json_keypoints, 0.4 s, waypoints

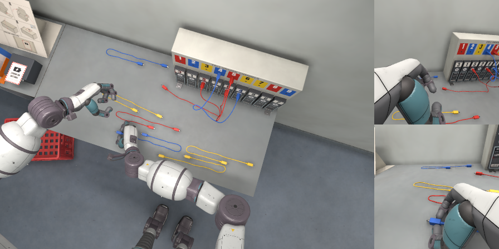R 463 431 -1, -8 59 -80, 99 12 0, 6, tips 25 38 133, 27 75 135, 8 55 92. L 552 433 267, 7 -60 -80, -98 -20 7, 13, tips 24 -34 134, 26 -82 135, 9 -54 93. Base. Camera 463 57 1286, 14 7 -99, 43 -90 -1
{"right": {"points": [472.0, 360.1, 95.6, 449.8, 429.7, -0.5, 475.9, 432.9, -0.6], "thumb": [24.9, 38.0, 132.7], "index": [26.5, 75.0, 135.3], "middle": [8.4, 54.5, 92.4]}, "left": {"points": [544.3, 504.9, 362.6, 536.1, 430.2, 267.6, 568.3, 436.6, 265.5], "thumb": [24.1, -34.4, 133.6], "index": [25.7, -81.5, 135.4], "middle": [8.9, -54.0, 92.5]}, "base": [0.0, 0.0, 0.000]}

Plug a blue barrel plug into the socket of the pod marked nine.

{"right": {"points": [472.6, 360.0, 94.5, 453.8, 430.0, -1.8, 473.8, 432.4, -1.8], "thumb": [23.9, 43.0, 132.7], "index": [26.9, 67.1, 135.4], "middle": [8.3, 54.6, 92.6]}, "left": {"points": [544.4, 505.5, 362.3, 536.2, 430.4, 267.6, 568.5, 437.0, 265.4], "thumb": [23.8, -34.0, 133.2], "index": [25.6, -81.4, 135.4], "middle": [8.9, -54.1, 92.4]}}
